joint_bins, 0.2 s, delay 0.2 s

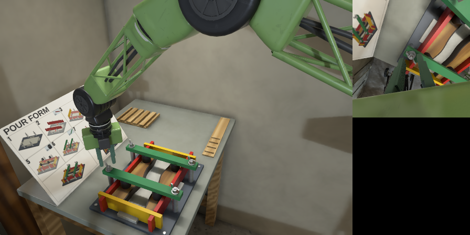R joints -17 66 68 0 47 35, 1032 296 121, 0 0 -100, -31 -95 0, 28. Torso joints 862. Base. Camera 417 516 663, 66 -55 -51, -65 -76 0

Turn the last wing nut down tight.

128 121 127 128 136 128 147 128 128 128 128
